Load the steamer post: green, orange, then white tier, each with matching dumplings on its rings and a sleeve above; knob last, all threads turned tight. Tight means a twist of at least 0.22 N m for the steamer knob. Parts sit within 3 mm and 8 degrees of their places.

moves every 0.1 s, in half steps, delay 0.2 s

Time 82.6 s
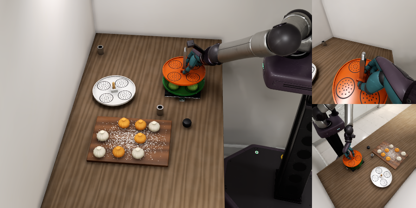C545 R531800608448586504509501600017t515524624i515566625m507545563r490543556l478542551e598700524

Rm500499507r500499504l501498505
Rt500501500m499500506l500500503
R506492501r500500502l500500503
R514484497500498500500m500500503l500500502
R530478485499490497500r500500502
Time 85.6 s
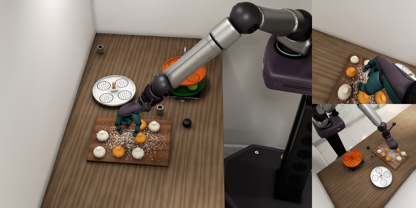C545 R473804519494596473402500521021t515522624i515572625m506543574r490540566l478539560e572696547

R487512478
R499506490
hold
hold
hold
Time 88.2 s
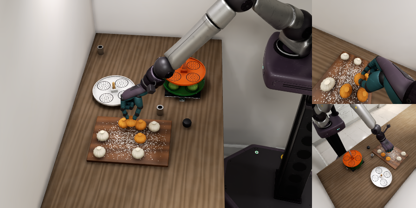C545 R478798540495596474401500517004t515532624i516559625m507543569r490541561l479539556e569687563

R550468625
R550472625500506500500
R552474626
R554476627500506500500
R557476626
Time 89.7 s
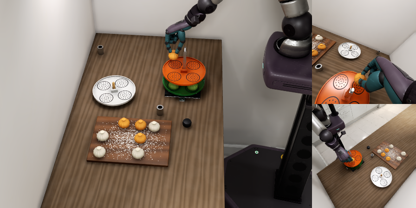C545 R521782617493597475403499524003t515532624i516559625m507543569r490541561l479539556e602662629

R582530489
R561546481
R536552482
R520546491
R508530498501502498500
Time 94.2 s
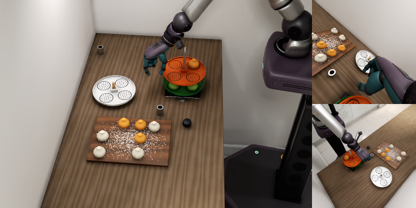C545 R499792588502599490401501485020t515522624i515572625m506543574r490540566l478539560e579671619

R468540375510476504500
R471540375510476504500
R472538380508482502500
R473536387
R478528414501496503500
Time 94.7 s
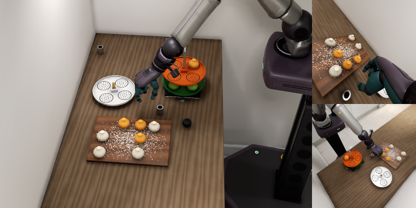C545 R491801560501600498406500467020t515522624i515572625m506543574r490540566l478539560e567679596

R483520443
R492510474
hold
R501500498500500500500
hold
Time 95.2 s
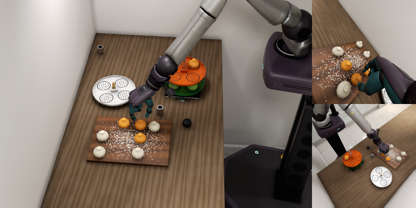C545 R486807545500600500407500464020t516522624i515572625m506543574r490540566l478539560e562686581

hold
R502510504t500504500i500495500
R503520507
R504530505i500495500
R502528504t500503500i500495500
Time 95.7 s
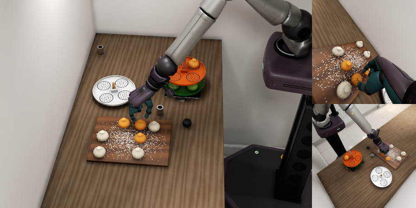C545 R486808545500600500407500464017t516524624i515570626m506543574r490540566l478539560e562687580

R503518499i500495500
R502508501t499503500i500495500
Rt499503500i500494500
Rt499503500i500494500
Rt500504501i500499500
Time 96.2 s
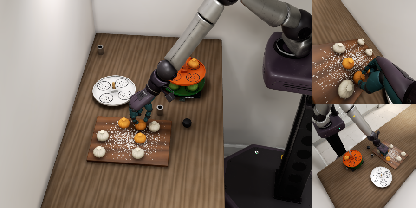C545 R486813545500600500407500464009t515528624i516563626m506543574r490540566l478539560e560690578

R503496502t500504500
R503490507t500501500i500496499
R503482514t500502499i501492498m500500498r500501498l501500498
R503470537m500500497r500500497
R504460563t501505499m501500497r500500497l500500497
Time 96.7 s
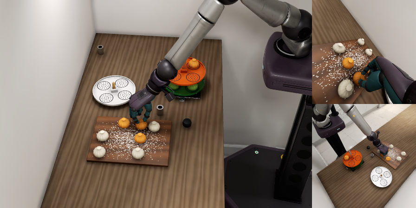C545 R486812546500600500407500464005t515531625i516559626m506543574r490540566l478539560e560690578

R506452590i501496499m500500497r500500497
R508446606m500500497l500500498
R513446616r500501498l500501498
R519448619
R523450620500502500500
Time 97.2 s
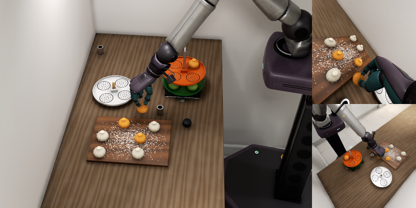C545 R487803562500600500407500464004t515531625i516557626m506544569r490540561l479540556e563684595

R529452618500506500500e554482622
R536456618500508500500e561484615
R543460618500508500500e568484607
R554466615500508500500
R564474610500506500500
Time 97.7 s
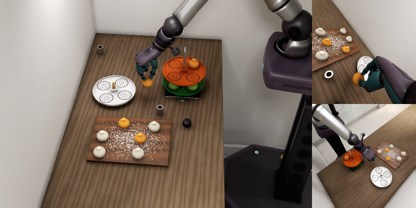C545 R492792589500600500406500467004t515531625i516557625m506543569r490541561l478541555e574678622

R578484602500508500500
R589494592498508499500
R596506573498508499500
R597518557501506498500
R578522534501504498500
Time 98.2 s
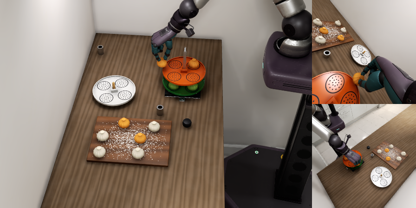C545 R508788612499600500404499473004t515531625i516557625m506543569r490541561l478541555e591673640

R555520517
R529514506
hold
hold
hold
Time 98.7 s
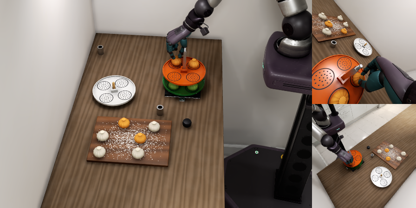C545 R522792618500600500403500475004t515531625i516557625m506543569r490541561l478541555e599670642

R498502499
R494504499
R494508499
R497508498
hold
hold
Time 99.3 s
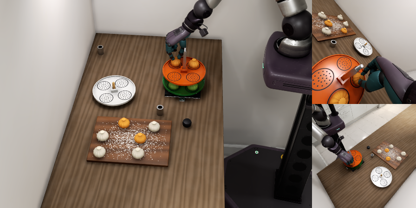C545 R521793618500600500403500475004t515531625i516557625m506543569r490541561l478541555e598671641

hold
R503500499t501504499i500497499
Rt500501500i500499500
Rt500499500i500501500
Rt500496500i500503500
R500490500t500495500i500505500
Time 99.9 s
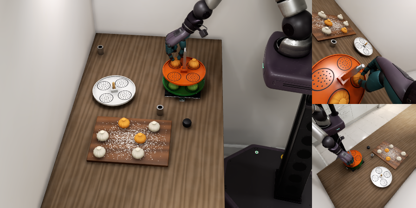C545 R521794618500600500403500475004t515531625i516557626m506543569r490541561l478541555e597671641

R497480498t500489500i499514500m500500502r500500502l500500502
R479470492t500494500m500499503r500499503l501499503
R459468479m500499503
R433472457505500503500m500500502r500500502l500499503
R418478431510498504500m500500502r500500502
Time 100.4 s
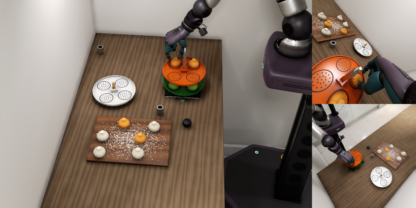C545 R519791617500600500403500475020t515521625i516569626m506543570r490541562l478540557e598671641

R417490414514496504500m500501502
R426500406516494505500r500500502
R436510405516494505500m500501501
R443516402515494507500
R445522398516496505500
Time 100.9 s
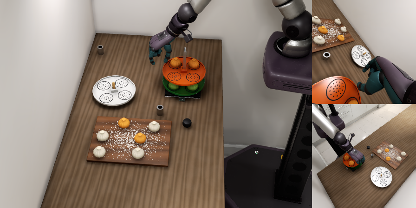C545 R503788603499600507404501473021t515521625i515572626m506543573r490540565l478539560e585669622

R445526391517494506500
R443530386518494509500
R442534385518494509500
R442536385518494509500
R442538387517494506500
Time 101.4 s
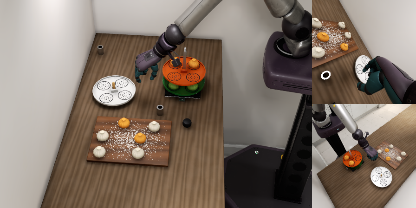C545 R489794581495598519405500470021t515521625i515572626m506544574r490540566l478539560e573673587

R443540390517494506500
R444540396516494508500e483584410
R452538410512496507500e484580430
R465530434509496505500
R479518461
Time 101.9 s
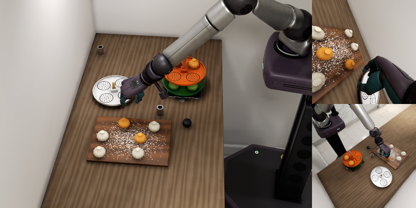C545 R475803556489594531406500465021t515521625i515572626m506544574r490540566l478539560e568690559

R491506485
hold
R503500499
hold
hold
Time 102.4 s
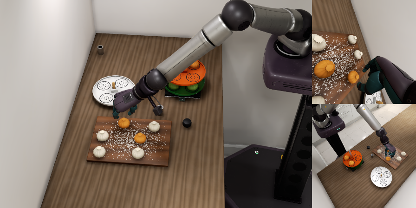C545 R470807547486593535407500464021t515522625i515572626m506544574r490540566l478539560e566698553

hold
hold
R502496504
R501496505
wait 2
R503498502
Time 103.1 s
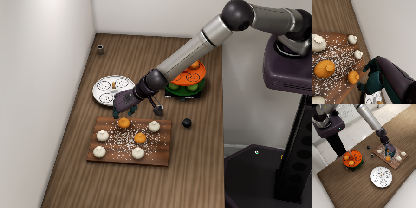C545 R470807547486593535407500464021t515522625i515572626m506544574r490540566l478539560e566698553

hold
R504500500t500506500i500495500
R504508500i500494500
R505520499t500506500i500494500
R505528499t500505500i500494500
R504530500t500505500i500494500
R503520499t500505500i500494500
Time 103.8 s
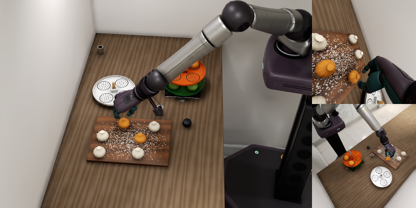C545 R470808547486593535407500464013t515527625i516567626m506544574r490540566l478539560e566699552

R502510501t499505500i500494500
Rt500505500i501494500
Rt500503499i500496499r500500499
Rt501505498i501495498m500500498r500500497l501500498
Rm500500497
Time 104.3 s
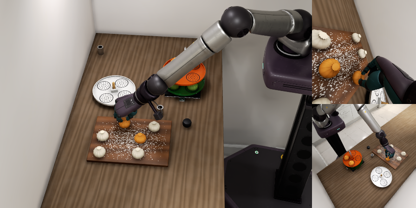C545 R470813547486593535407500464004t515532625i515560626m506544574r490540566l478539560e566702550

R506494506500502500500m500500497r500500497l501500497
R511486509500504500500m500500497
R525476525500512500500
R542470539500520500500m500500498r499501498l500501499
R561464558500530500500
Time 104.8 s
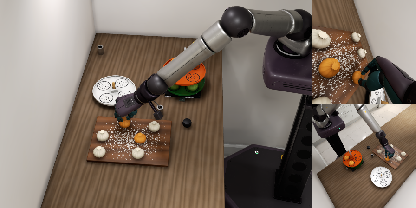C545 R471812548487593535406500465003t515533624i516559626m506544571r491540562l479539557e566702550

R572456570500536500500
R579448578500540500500
R579444581500540500500
R578440580500540500500
R576438579501540498500
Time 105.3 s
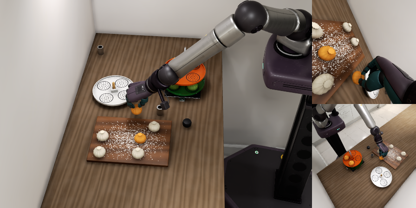C545 R483804560494593537401500486003t515533624i516559626m506544569r490541561l479540555e576693545

R576440579503540499500
R578448583501542498500
R581464587501540498500
R581482589501540498500
R581500587500538500500
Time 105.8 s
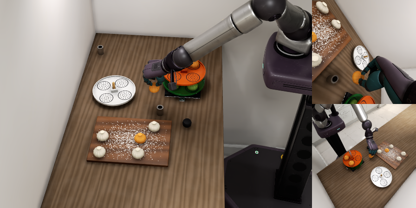C545 R501791577506593537401499517003t515533624i516559626m506544569r490541561l479540555e588681544

R573512580500536500500
R559516562500528500500
R539516543
R521510522501508498500
hold
